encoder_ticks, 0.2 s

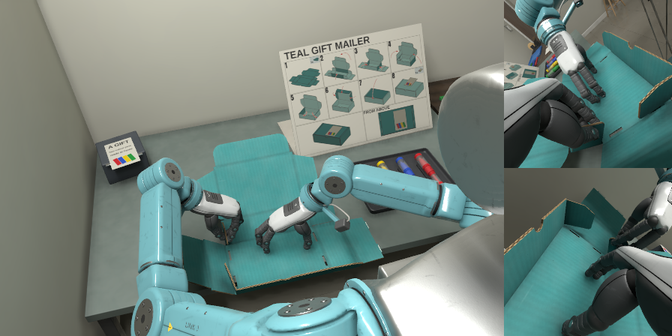R joints 54 -5 -61 66 51 -61 -21, 468 138 867, 0 0 -100, 26 97 0, 80, tips 15 2 125, 21 93 126, 5 101 125. L joints 47 33 -24 72 78 -93 -73, 507 265 909, 0 0 -100, -3 100 0, 0, tips 12 -39 124, 22 -51 125, 4 -53 124. Torso joints 343. Base. Camera -122 323 1666, 73 -15 -67, -27 -96 -7
2662,1993,1353,2799,2632,1355,1811,80,15,2,125,21,93,126,5,101,125,2580,2428,1770,2869,2933,986,1213,0,12,-39,124,22,-51,125,4,-53,124,343,0,0,2048

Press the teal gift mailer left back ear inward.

2653,1990,1344,2769,2627,1364,1799,84,15,-1,125,21,95,126,4,100,126,2530,2439,1784,2927,2920,1014,1316,1,18,-58,117,20,-39,121,4,-48,123,342,0,0,2048
